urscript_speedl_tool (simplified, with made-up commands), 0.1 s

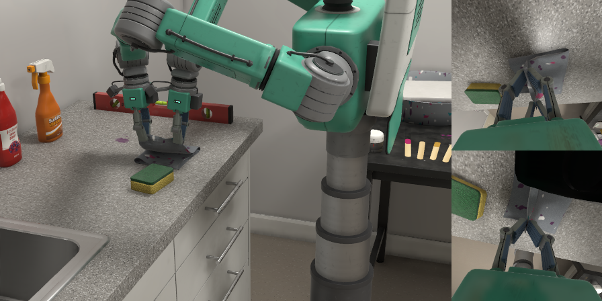R -128 655 1643, -12 99 -1, 30 5 95, 4. L -219 657 1669, 8 99 -8, 30 5 95, 3. Base. Camera 1628, -1 39 92, 100 2 0

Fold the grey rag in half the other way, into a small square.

right: speedl(in_tool([-0.002, -0.001, 0.006, 0.00, 0.00, 0.00]), a=5)
right: rq_move(247)
left: speedl(in_tool([-0.001, -0.001, 0.008, 0.00, 0.00, 0.00]), a=5)
left: rq_move(253)
set_base([0.000, 0.000, 0.00])
